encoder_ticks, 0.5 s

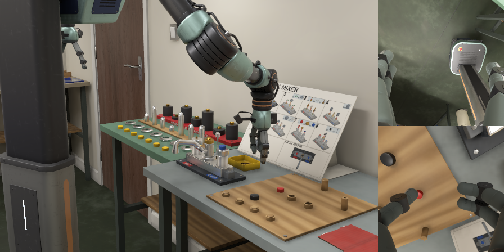R joints -17 45 91 45 -73 -34, 330 -483 95, 0 0 -100, 83 56 0, 53, tips 0 -41 141, 12 28 131, -12 29 132. L joints -43 141 118 -69 30 -52, 411 362 322, 0 0 -100, 0 -100 0, 126, tips 0 75 145, 12 -74 147, -12 -74 147. Torso joints 944. Base. Camera -974 -981 531, 84 48 -24, 50 -87 0
1852,2563,3081,2564,1214,1663,53,0,-41,141,12,28,131,-12,29,132,1559,3651,3396,1259,2384,1451,126,0,75,145,12,-74,147,-12,-74,147,944,0,0,2048

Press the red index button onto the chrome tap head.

1916,2539,2823,2602,1333,1536,29,0,-25,129,12,20,130,-12,20,130,1559,3650,3396,1258,2385,1452,126,0,75,145,12,-74,147,-12,-74,147,944,0,0,2048
